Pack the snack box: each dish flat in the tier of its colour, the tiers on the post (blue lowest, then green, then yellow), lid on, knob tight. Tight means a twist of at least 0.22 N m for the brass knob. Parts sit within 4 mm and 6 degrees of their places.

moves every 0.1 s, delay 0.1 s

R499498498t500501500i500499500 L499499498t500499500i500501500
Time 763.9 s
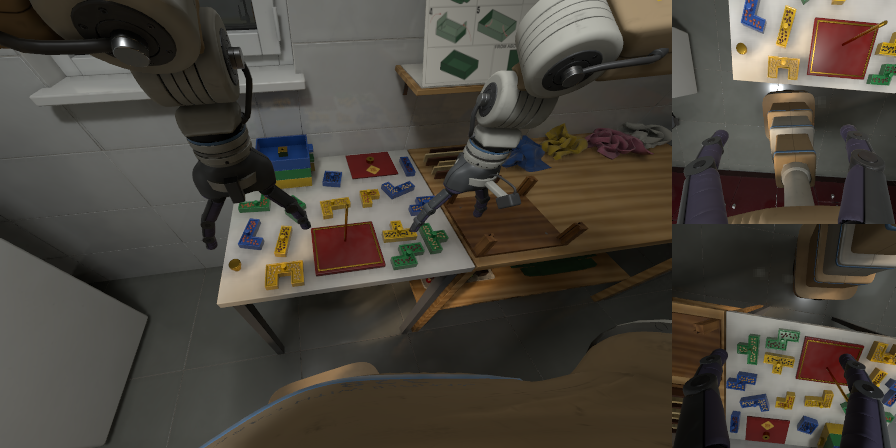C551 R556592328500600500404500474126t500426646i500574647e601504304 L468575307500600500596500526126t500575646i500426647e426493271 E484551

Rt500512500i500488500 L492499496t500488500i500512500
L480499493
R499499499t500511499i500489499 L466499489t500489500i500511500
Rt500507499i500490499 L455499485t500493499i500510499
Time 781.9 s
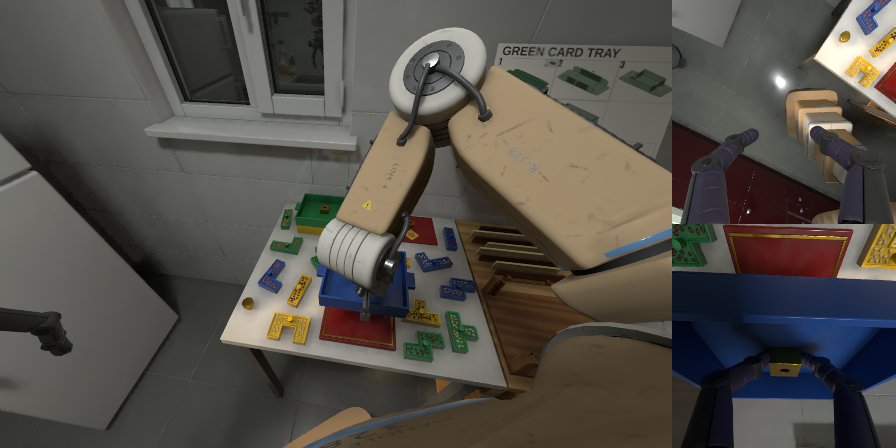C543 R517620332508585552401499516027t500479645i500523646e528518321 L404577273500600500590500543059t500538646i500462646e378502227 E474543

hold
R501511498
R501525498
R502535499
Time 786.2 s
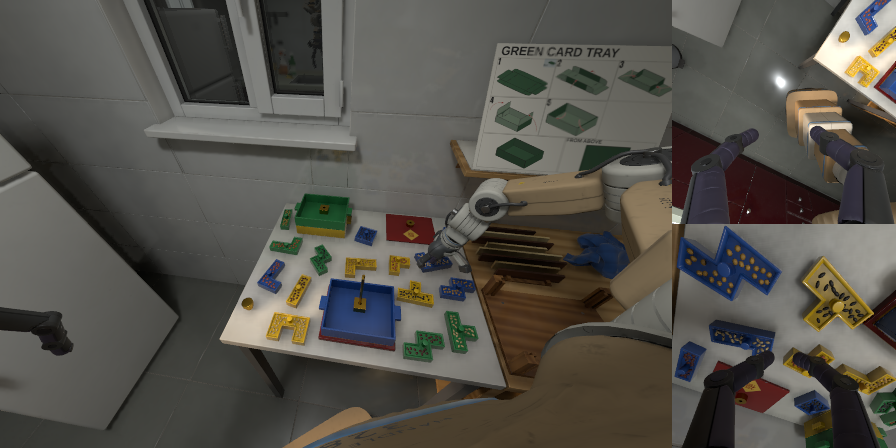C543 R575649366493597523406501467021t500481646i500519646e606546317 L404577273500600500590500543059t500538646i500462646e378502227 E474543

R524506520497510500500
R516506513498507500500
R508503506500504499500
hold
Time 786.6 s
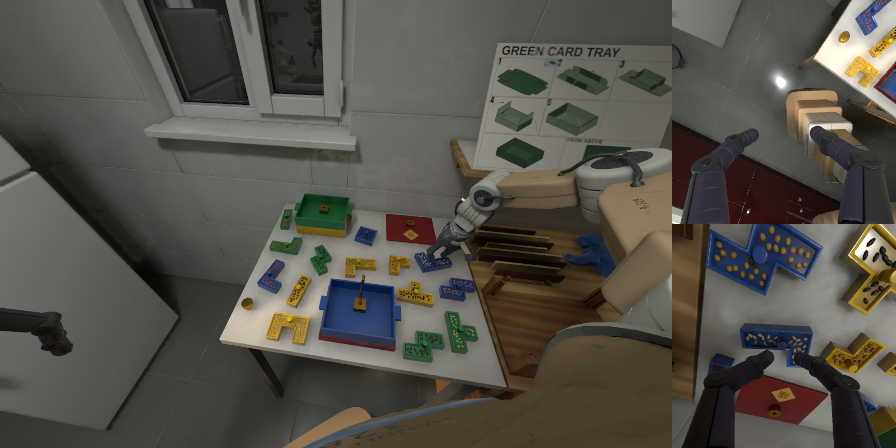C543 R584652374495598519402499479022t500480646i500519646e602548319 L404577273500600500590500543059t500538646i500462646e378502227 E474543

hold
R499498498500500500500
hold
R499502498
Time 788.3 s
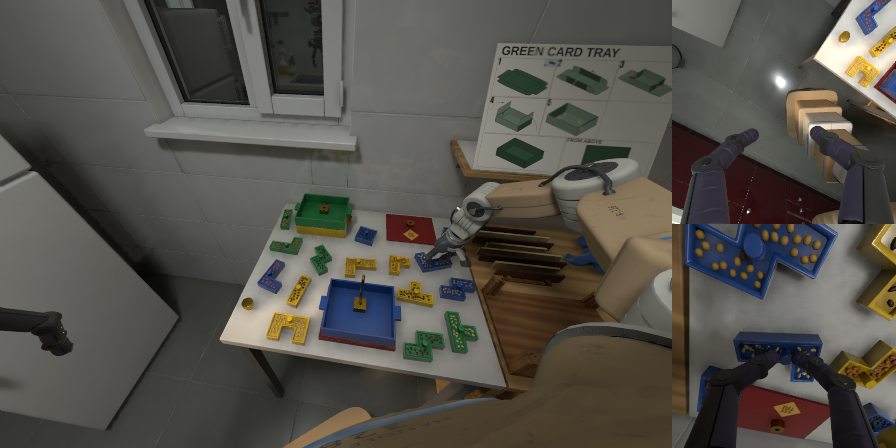C543 R584659374496598519402500480012t500487646i500516647e599553321 L404577273500600500590500543059t500538646i500462646e378502227 E474543

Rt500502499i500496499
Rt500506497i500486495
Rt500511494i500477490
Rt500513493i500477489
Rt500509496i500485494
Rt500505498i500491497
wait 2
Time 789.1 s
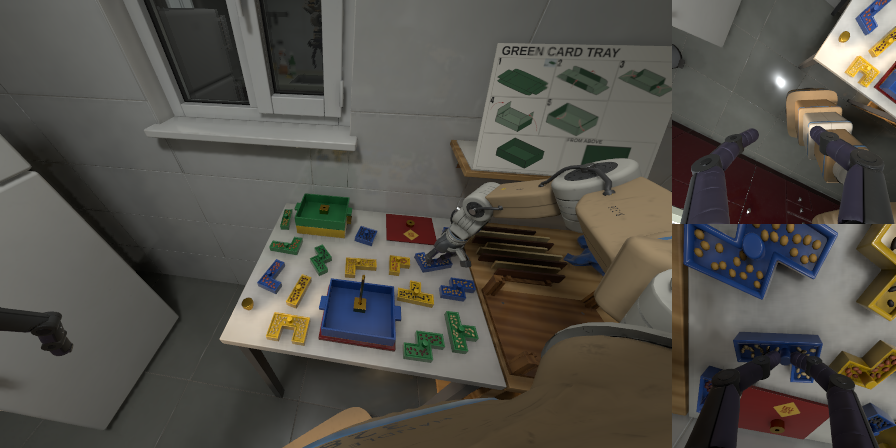C543 R584659374496598519402500480009t500488645i500514646e599553321 L404577273500600500590500543059t500538646i500462646e378502227 E474543

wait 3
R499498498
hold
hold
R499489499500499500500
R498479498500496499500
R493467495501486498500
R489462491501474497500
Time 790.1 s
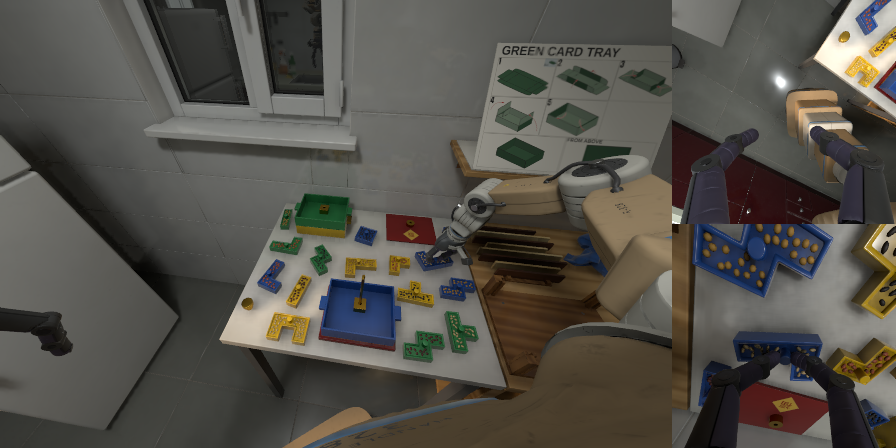C543 R584656374496598519403500478010t500488645i500514646e600550320 L404577273500600500590500543059t500538646i500462646e378502227 E474543

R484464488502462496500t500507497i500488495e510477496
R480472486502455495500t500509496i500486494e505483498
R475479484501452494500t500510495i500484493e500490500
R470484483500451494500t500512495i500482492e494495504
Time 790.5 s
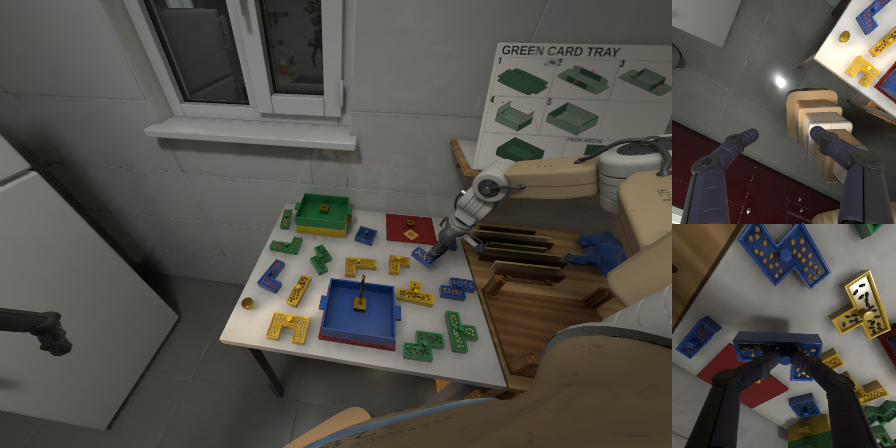C543 R577642370492598519426507434009t500488645i500514646e606542317 L404577273500600500590500543059t500538646i500462646e378502227 E474543

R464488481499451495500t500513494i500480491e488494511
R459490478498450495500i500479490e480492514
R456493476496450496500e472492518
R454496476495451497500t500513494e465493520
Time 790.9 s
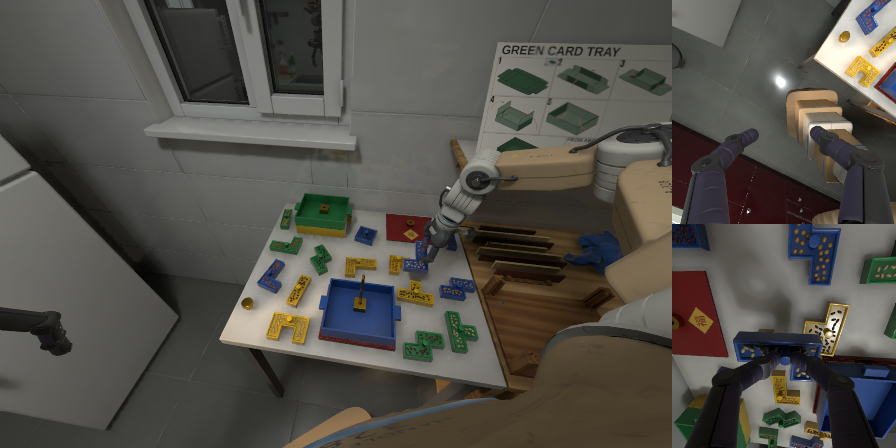C543 R563637362489599511490510401008t500489645i500514646e602538320 L404577273500600500590500543059t500538646i500462646e378502227 E474543

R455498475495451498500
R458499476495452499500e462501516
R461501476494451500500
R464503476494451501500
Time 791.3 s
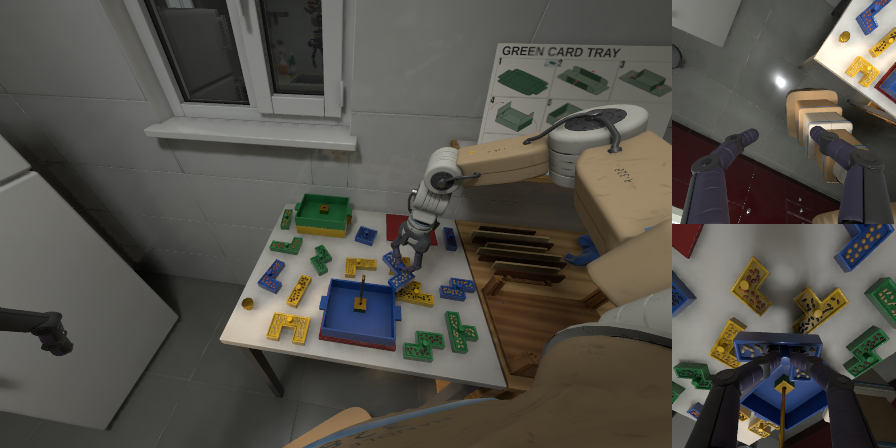C543 R544637352490599496558502419008t500489645i500514646e588537328 L404577273500600500590500543059t500538646i500462646e378502227 E474543

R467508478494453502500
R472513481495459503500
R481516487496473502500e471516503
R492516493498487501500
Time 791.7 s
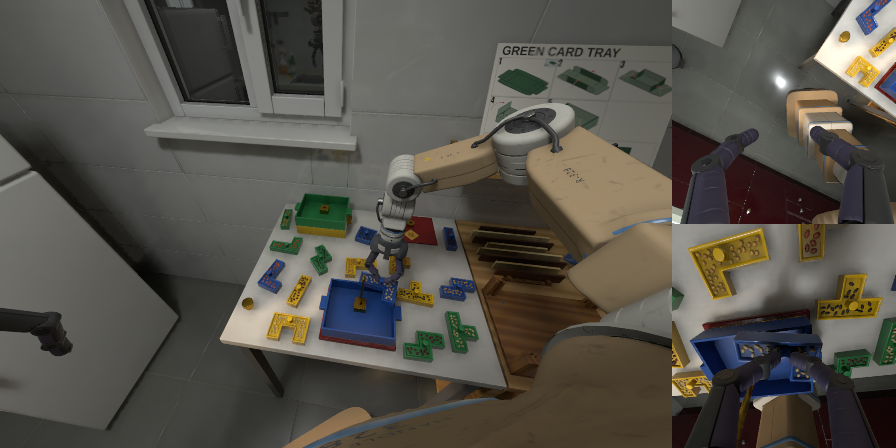C543 R530641343496598482596499474008t500489645i500514646e571538332 L404577273500600500590500543059t500538646i500462646e378502227 E474543

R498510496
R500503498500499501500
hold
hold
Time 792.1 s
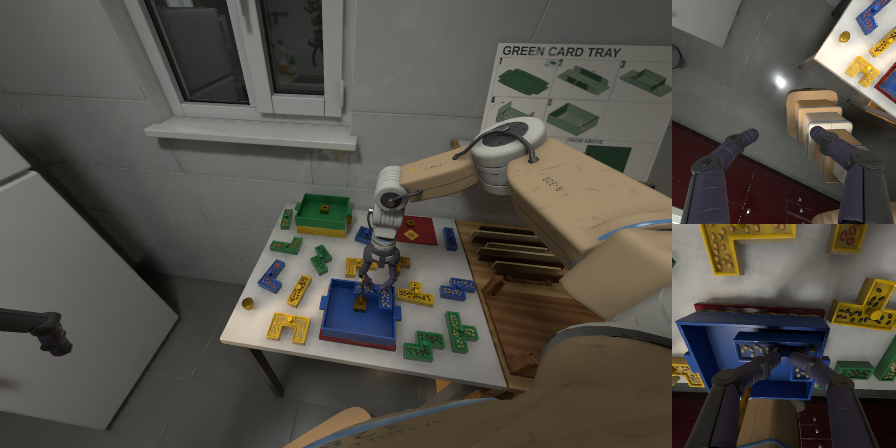C543 R528646341497598480599500485008t500489645i500514646e567543332 L404577273500600500590500543059t500538646i500462646e378502227 E474543

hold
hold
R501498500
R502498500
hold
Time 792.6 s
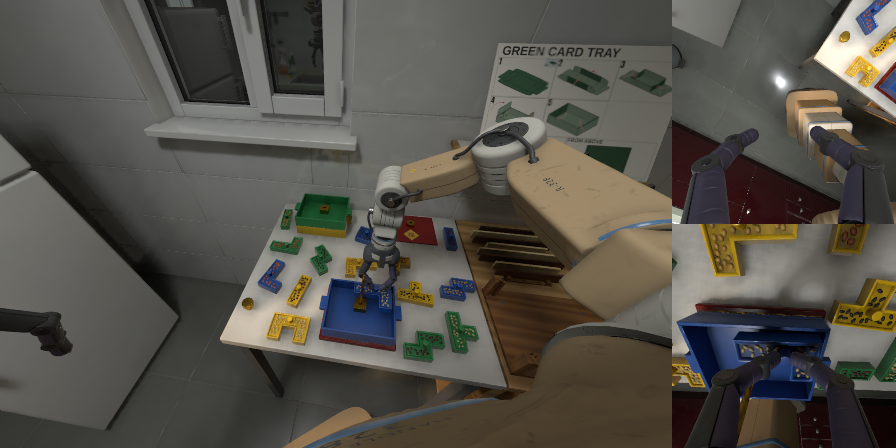C543 R528646342497598480599500485008t500489645i500514646e567543332 L404577273500600500590500543059t500538646i500462646e378502227 E474543

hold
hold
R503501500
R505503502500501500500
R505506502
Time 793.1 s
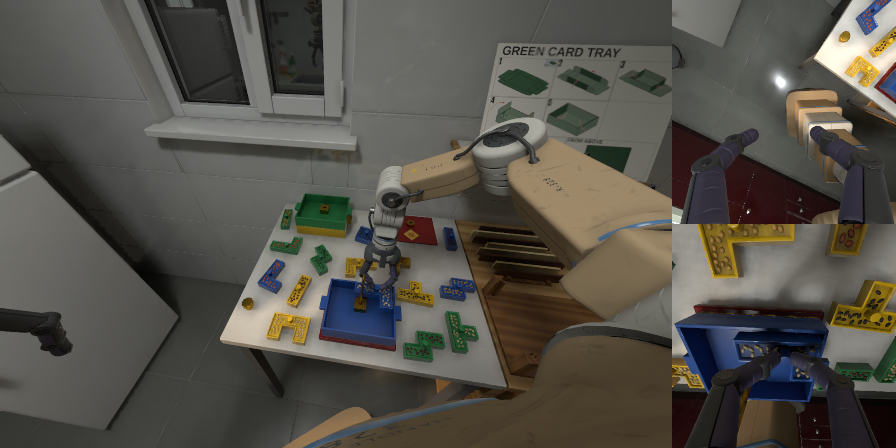C543 R529646342497598480599500485008t500489645i500514646e567543332 L404577273500600500590500543059t500538646i500462646e378502227 E474543

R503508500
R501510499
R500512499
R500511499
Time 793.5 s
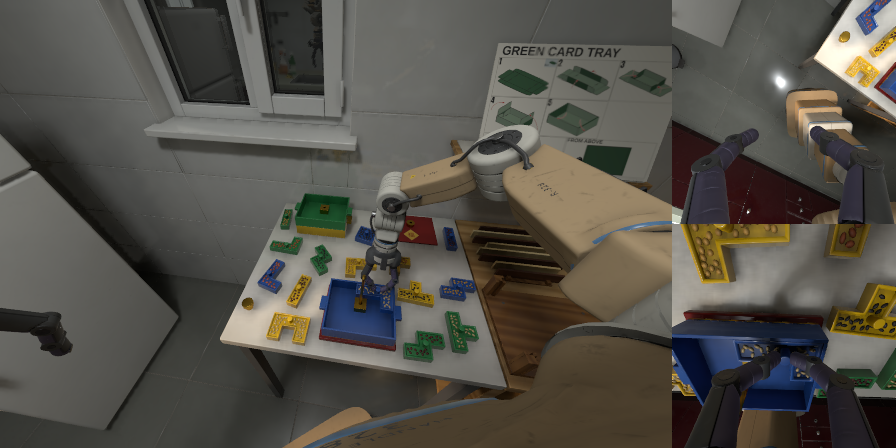C543 R529651343497598480599500484008t500489645i500514646e567546332 L404577273500600500590500543059t500538646i500462646e378502227 E474543

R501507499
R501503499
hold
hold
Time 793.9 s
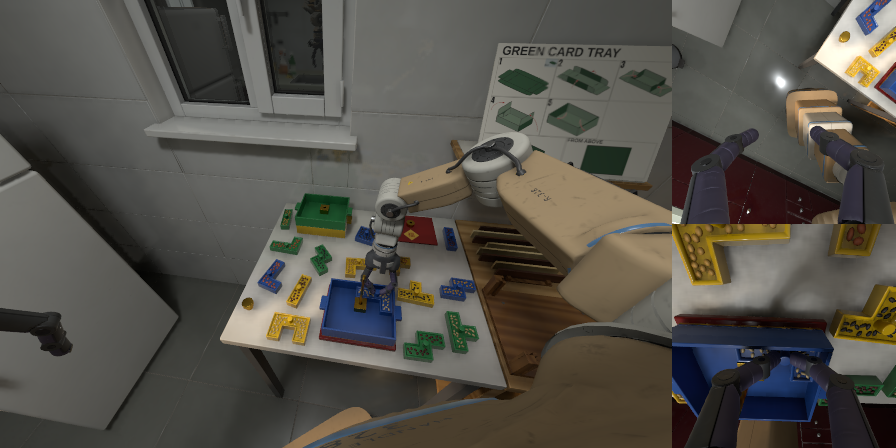C543 R530654343497598480599500484008t500489645i500514646e566548332 L404577273500600500590500543059t500538646i500462646e378502227 E474543

hold
Rt500507497i500489496
Rt500501500i500499500
Rt500498500i500502500
Rt500496500i500504500
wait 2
Rt500497500
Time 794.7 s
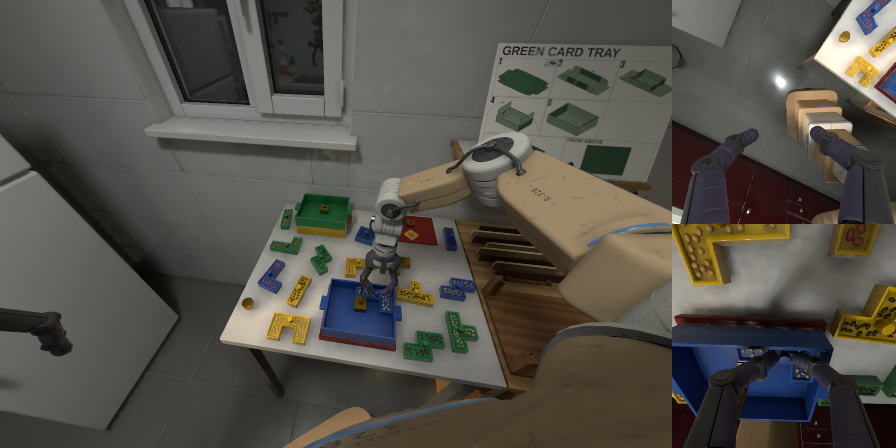C543 R530654343497598480599500484017t500484646i500518646e566548332 L404577273500600500590500543059t500538646i500462646e378502227 E474543

hold
R502494498500502499500t500497500
R503486499500505499500
R508480500501514497500
R517479499501528495500
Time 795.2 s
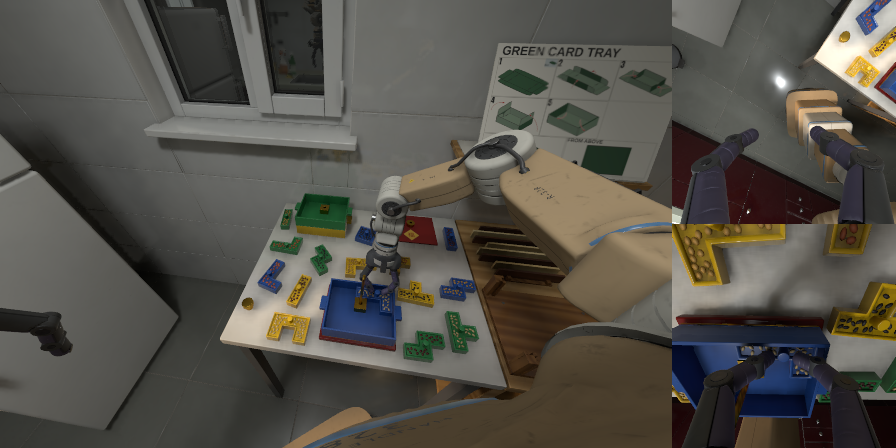C543 R530652343497598480598499481020t500481646i500518646e567547332 L404577273500600500590500543059t500538646i500462646e378502227 E474543

R525483500501540493500
R531490501502545492500
R537496503502548492500
R541500503502548493500
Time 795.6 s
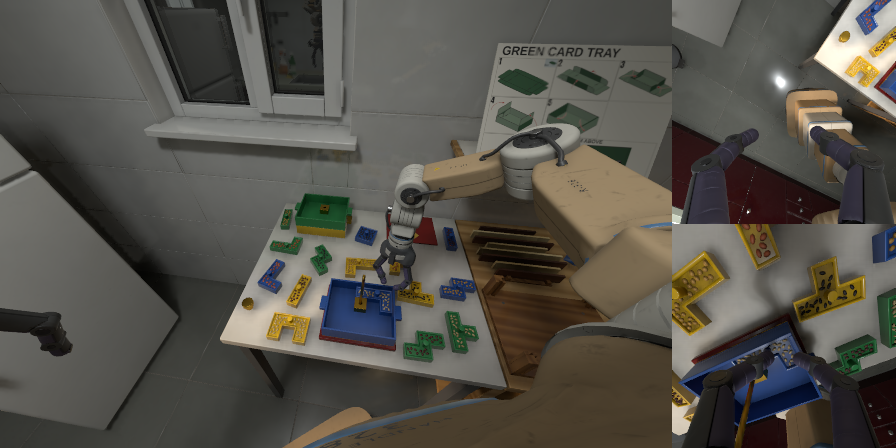C543 R540645343496599484575492434021t500481646i500518646e580544330 L404577273500600500590500543059t500538646i500462646e378502227 E474543

R546502504502549493500
R549503505503549494500
R552505505503550495500e533502483
R552506505504549496500e531501481
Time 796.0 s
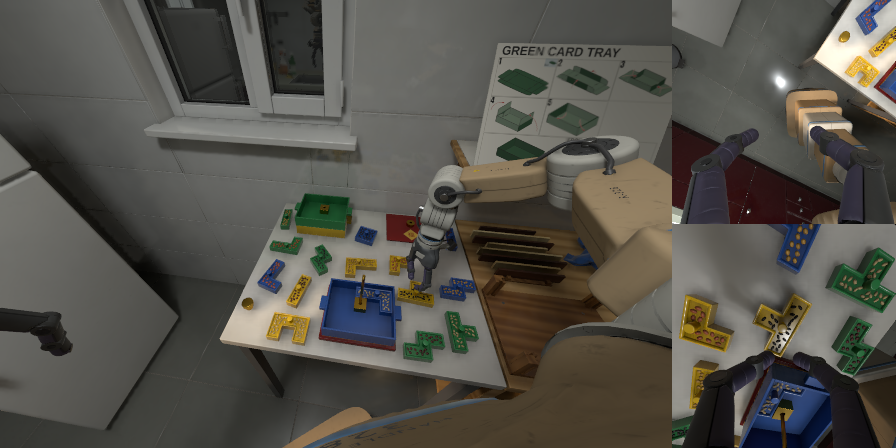C543 R561647346496600491502491400021t500481646i500518646e599546322 L404577273500600500590500543059t500538646i500462646e378502227 E474543

R551506505503549496500e526502482
R550506505503549497500
R546505505503547497500
R541504504502544497500
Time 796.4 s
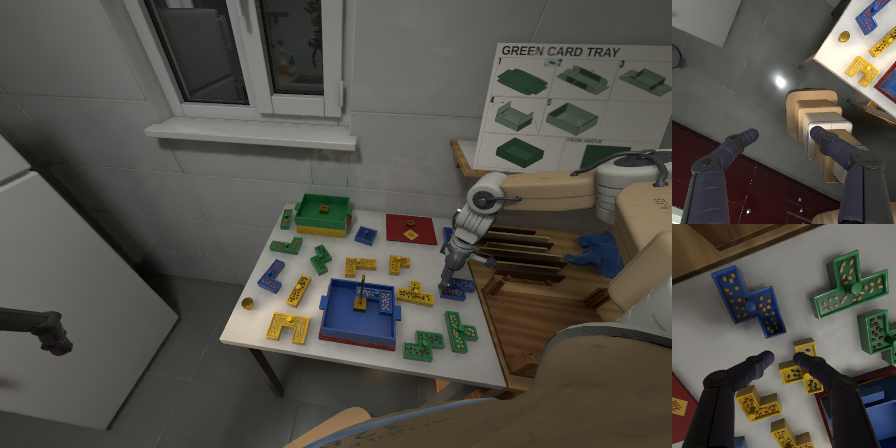C543 R581650349497600497442496419021t500481646i500518646e608547315 L404577273500600500590500543059t500538646i500462646e378502227 E474543

R531503503502537498500
R521501502501528498500
R511499501500517499500
R504498499500507499500
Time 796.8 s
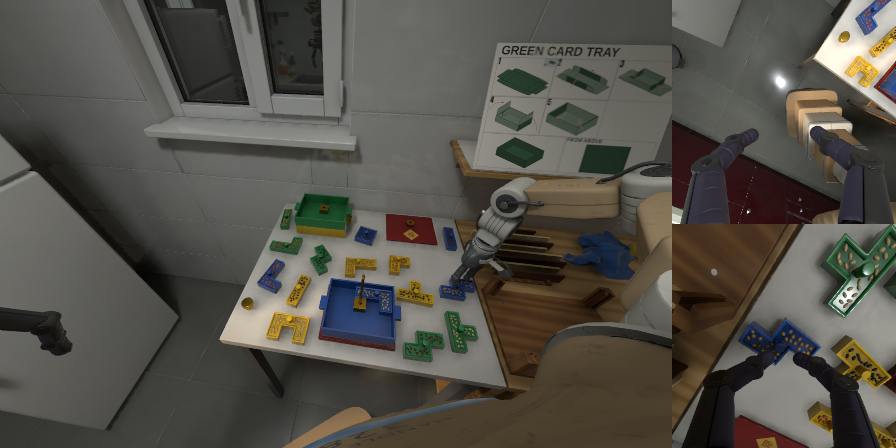C543 R595652351499600500408499461021t500481646i500518646e612548311 L403577273500600500590500543059t500538646i500462646e378502227 E474543

hold
R499498499
hold
hold
hold
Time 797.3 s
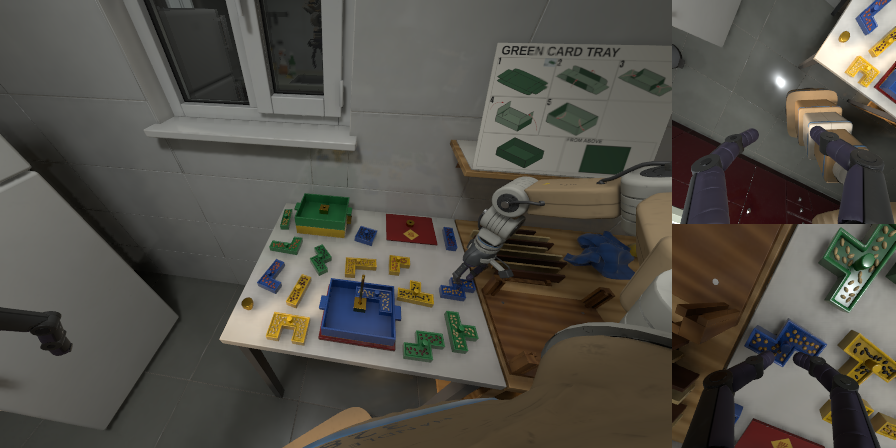C543 R596652351500600500406500467021t500481646i500518646e612548311 L404577273500600500590500543059t500538646i500462646e378502227 E474543

hold
R498498498
hold
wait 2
R500507498
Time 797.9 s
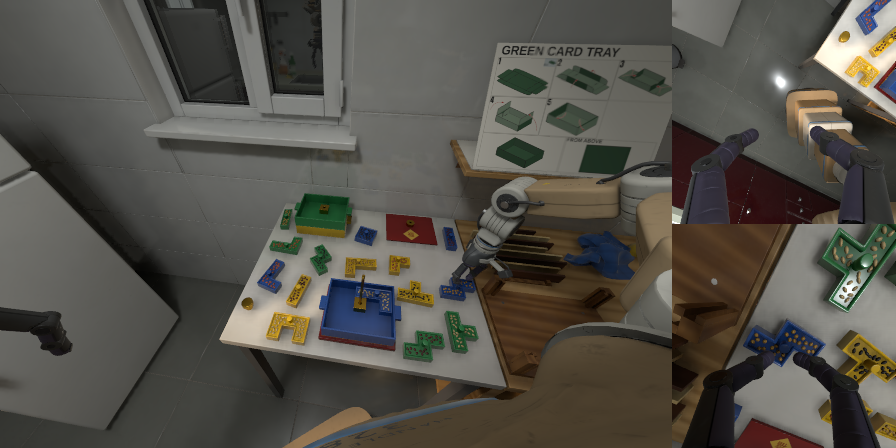C543 R596651351500600500406500467021t500481646i500518646e612548311 L404577273500600500590500543059t500538646i500462646e378502227 E474543

R500515498
R499516498
R499513499
R499507499
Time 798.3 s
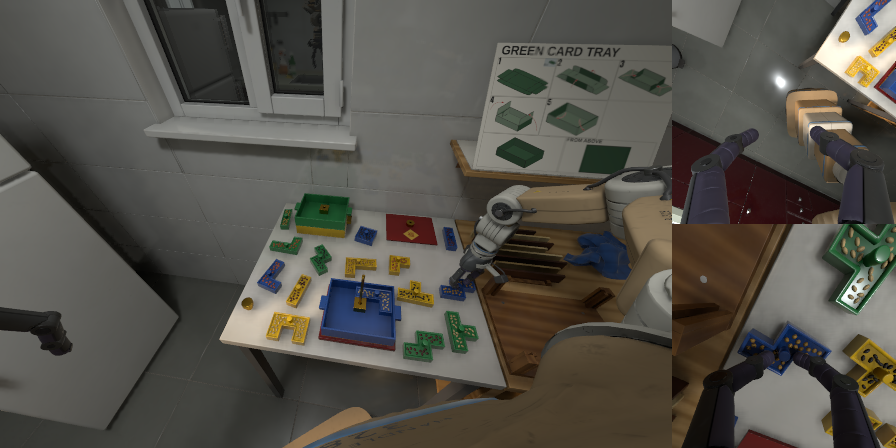C543 R596658350500600500406500467021t500481646i500518646e610550312 L404577273500600500590500543059t500538646i500462646e378502227 E474543

R499501499
hold
Rt500504501i500496501
hold
Rt500504500i500496500
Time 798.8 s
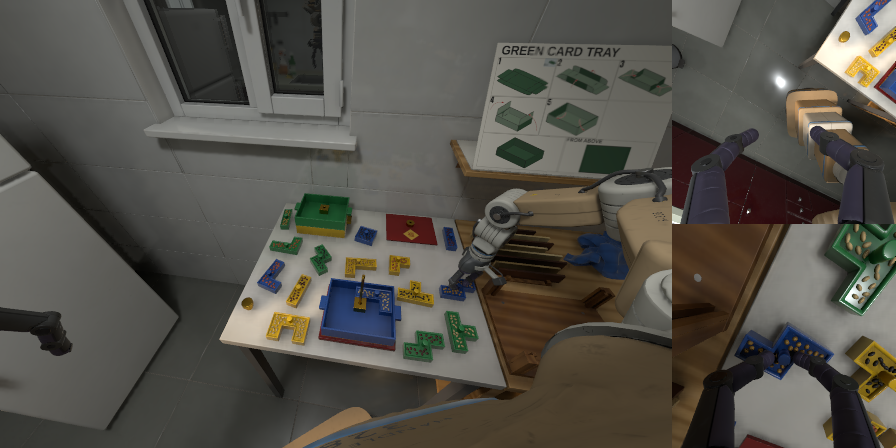C543 R596659351500600500406500467018t500482646i500517647e609551313 L404577273500600500590500543059t500538646i500462646e378502227 E474543

Rt500506500i500494500
Rt500506500i500494500
Rt500501499i500498499
Rt500506497i500490496
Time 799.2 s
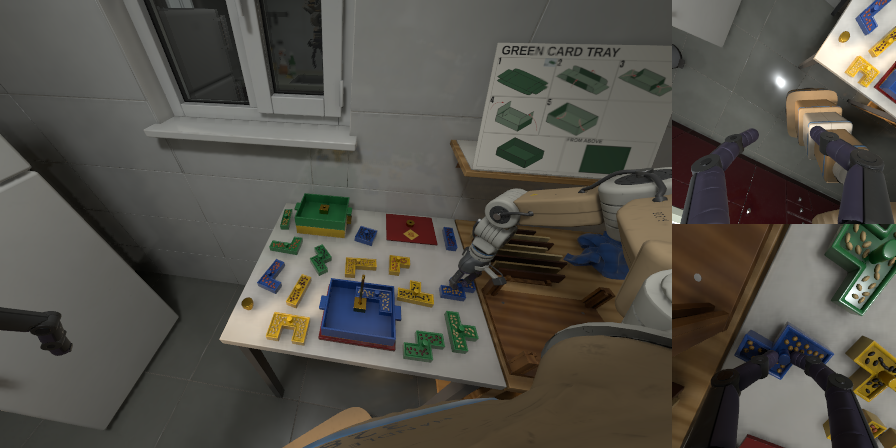C543 R596659351500600500406500467011t500486647i500514648e610551313 L404577273500600500590500543059t500538646i500462646e378502227 E474543

Rt500511494i500482491
Rt500515493i500477489
Ri500478489
Rt500515493
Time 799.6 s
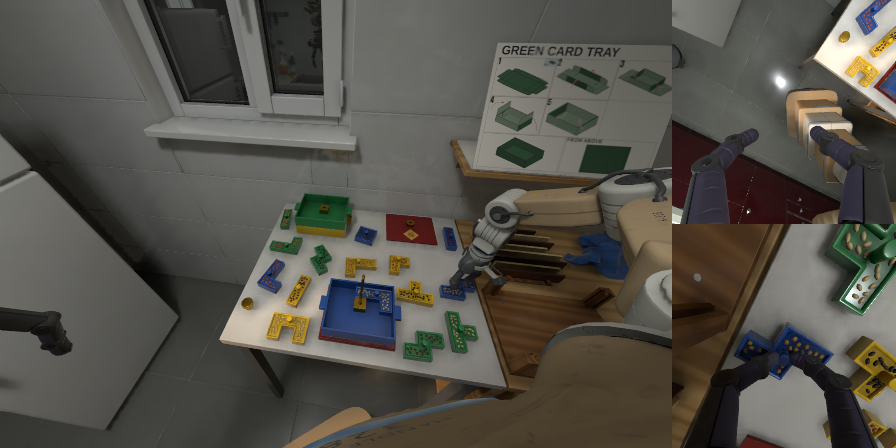C543 R596659351500600500406500467009t500487646i500512646e609551313 L404577273500600500590500543059t500538646i500462646e378502227 E474543

hold
hold
R499490498
R498480497
R491470495501497500500
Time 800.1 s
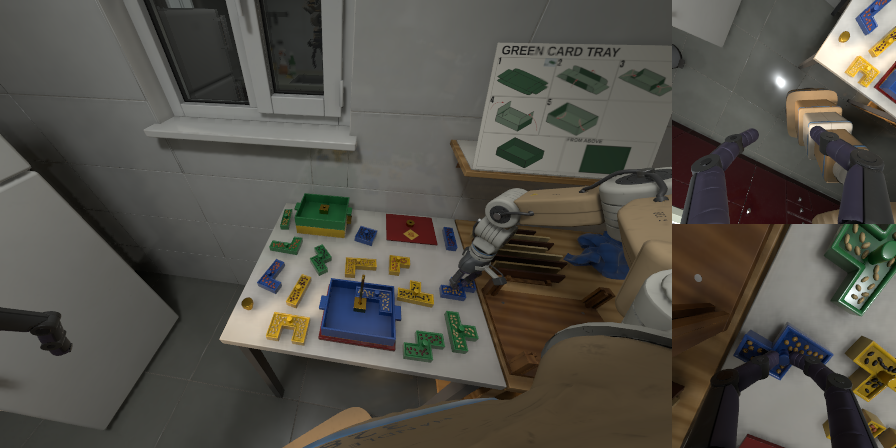C543 R595658350500600500406500467008t500487645i500512646e610551312 L404577273500600500590500543059t500538646i500462646e378502227 E474543

R482464491500493500500
R468469486500488499500
R458477481500484499500e495492506
R451484479500479499500e487496513
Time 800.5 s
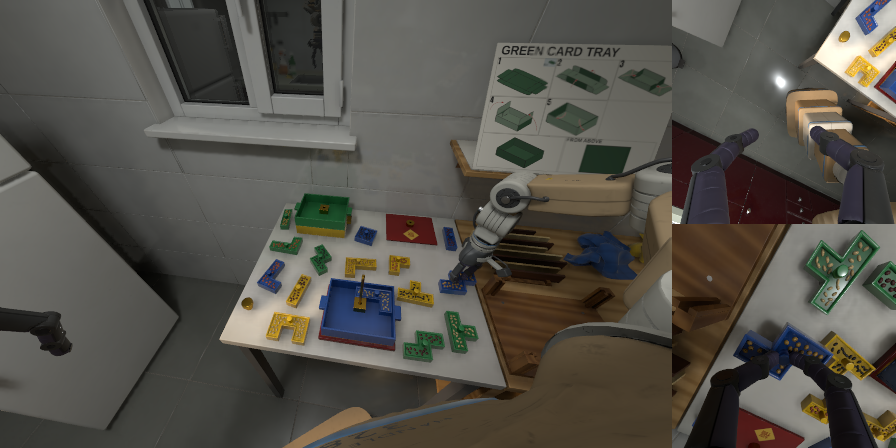C543 R588645347500600501409501458008t500487645i500512646e613546310 L403577273500600500590500543059t500538646i500462646e377502227 E474543

R451489479500475500500e482498517
R449492478499470501500
R449492479499465501500
R449493479500461502500
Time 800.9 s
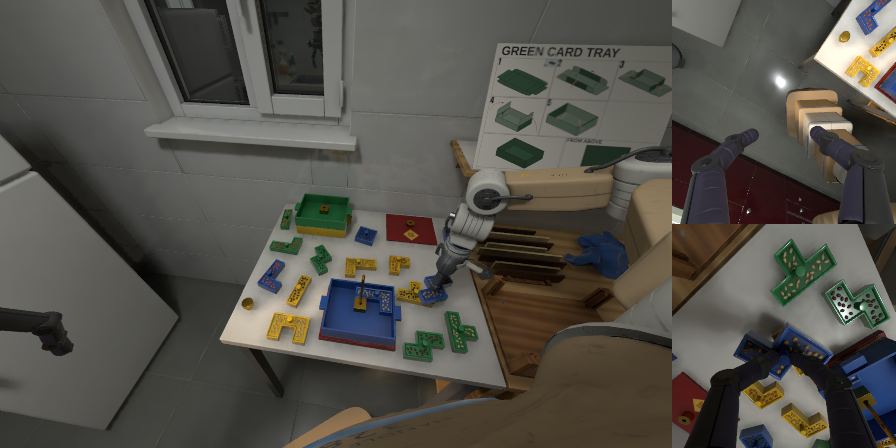C543 R567641339501600501430501428008t500487645i500512646e607544316 L404578273500600500590500543059t500538646i500462646e378502227 E474543

R450494480500459502500
R450496480500456501500
R450498481500456501500e453499522
R452503482499459500500e450503519
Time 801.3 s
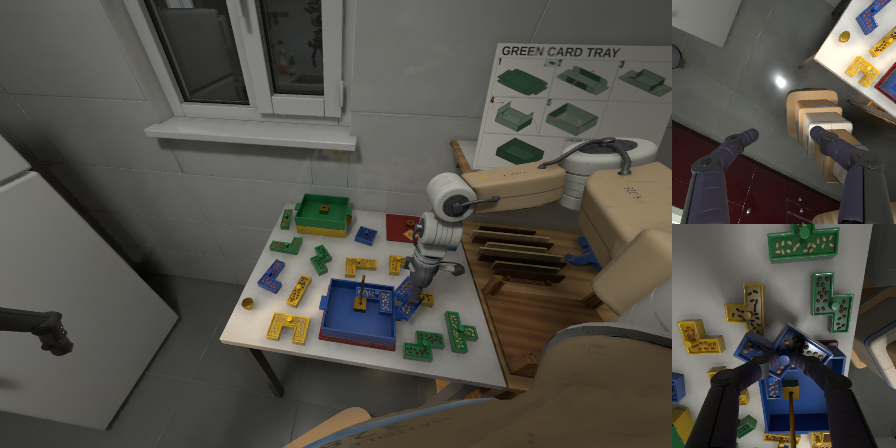C543 R546639331498600501484501401008t500487645i500512646e594546325 L404577273500600500590500543059t500538646i500462646e378502227 E474543

R460509485499465498500e452507514
R473514489499477499500
R487515495500489500500
R497509498
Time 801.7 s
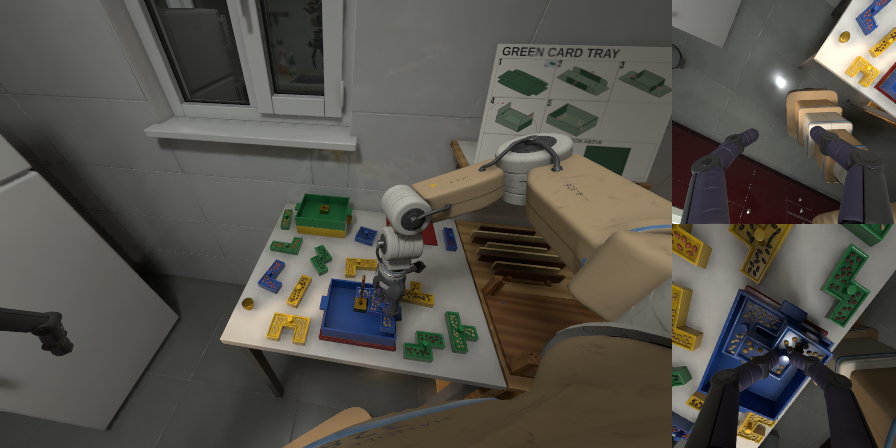C543 R529644325500600499535499406008t500487645i500512646e574549331 L404578273500600500590500543059t500538646i500462646e378502227 E474543

hold
R501499499
R501499499500500500500
hold
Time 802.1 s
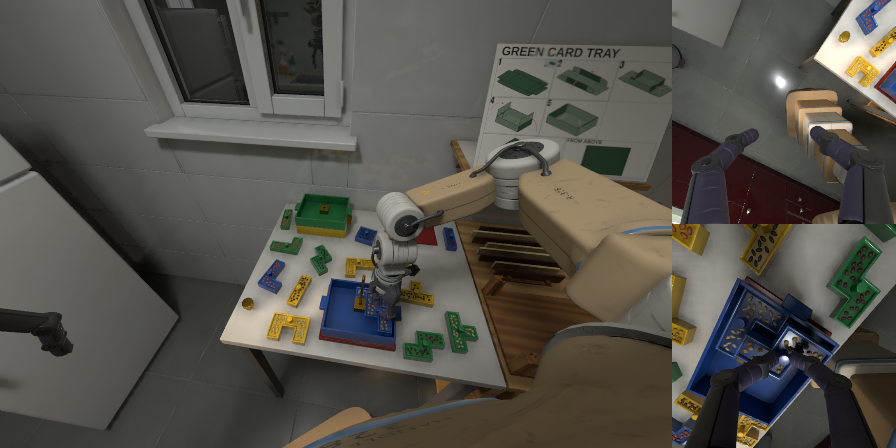C543 R528646325500600499537500407008t500487645i500512646e574550331 L404578273500600500590500543059t500538646i500462646e378502227 E474543

hold
R503500497
R505503495500500499500
R504506495
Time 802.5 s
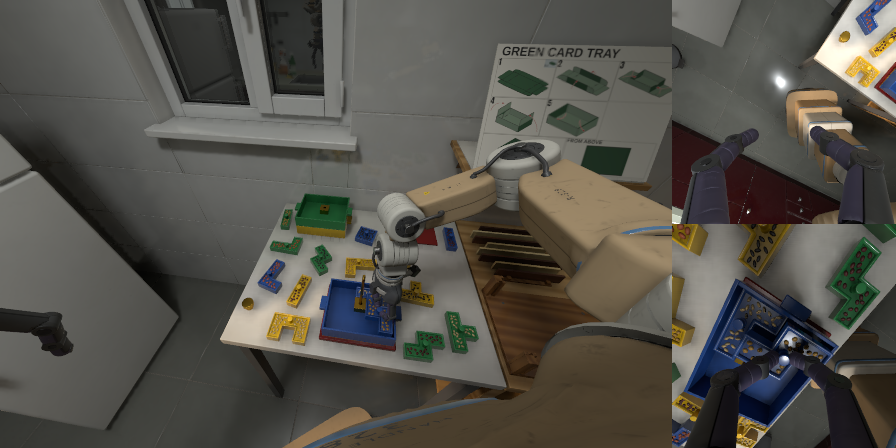C543 R529646324500600499537499407008t500487645i500512646e574550331 L404578273500600500590500543059t500538646i500462646e378502227 E474543

R502508497
R501510498
R500512498
R500511498
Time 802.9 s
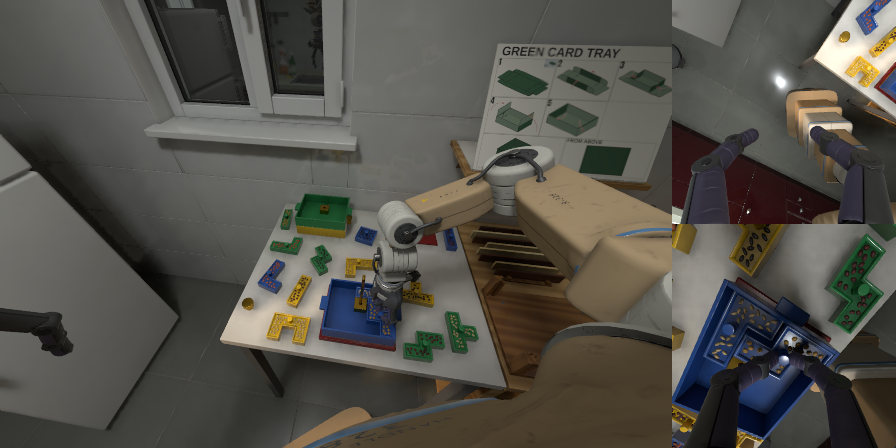C543 R529651324501600499537499407008t500487646i500512646e574552331 L404578273500600500590500543059t500538646i500462646e378502227 E474543

R501508498
R501504498
hold
hold
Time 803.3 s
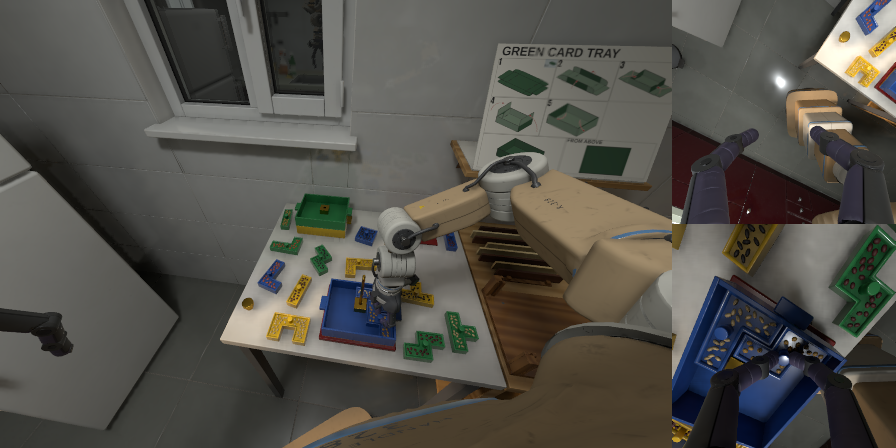C543 R529654324501600499537499407008t500487646i500512646e573555330 L404578273500600500590500543059t500538646i500462646e378502227 E474543

hold
Rt500508497i500489495
Rt500499500i500499500
Rt500498500i500502500
Rt500496500i500504500
Ri500504500
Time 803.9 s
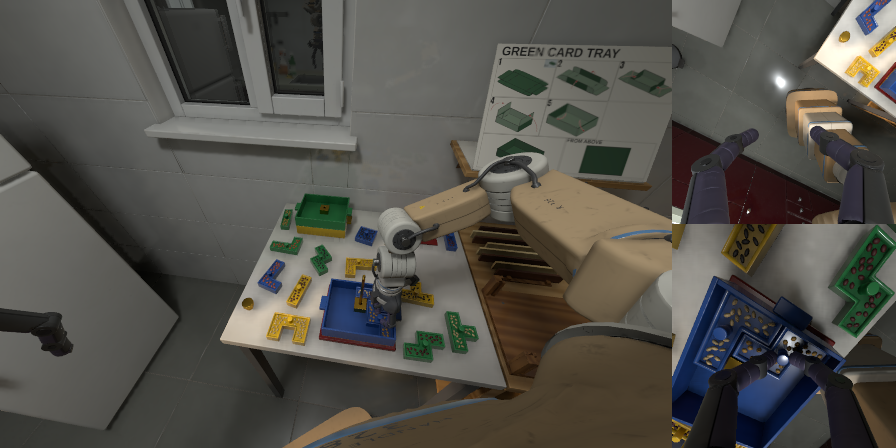C543 R529654323501600499537499407013t500484646i500513646e573555330 L404578273500600500590500543059t500538646i500462646e378502227 E474543

hold
Ri500503500
Rt500499500
R501495500
R502488501501500499500i500501500
